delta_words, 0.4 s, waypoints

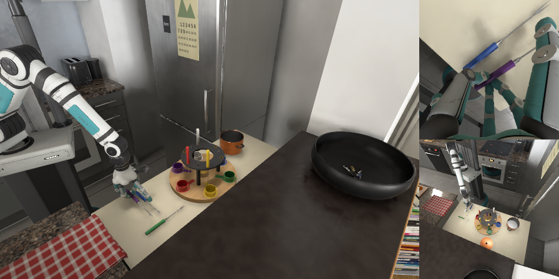R -352 763 713, 4 100 -5, -68 -1 -73, 9, tips 0 -13 146, 106 -34 135, 6 10 146, -7 10 145, -106 -34 135. Base. Camera 809, 0 55 83, 100 0 0

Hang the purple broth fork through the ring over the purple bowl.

R right 29 up 76 away 24 tipnear 10 ccw 26 tipright 1 close 9t500523485i490503507m490482487r509484488l506502505 B500500500
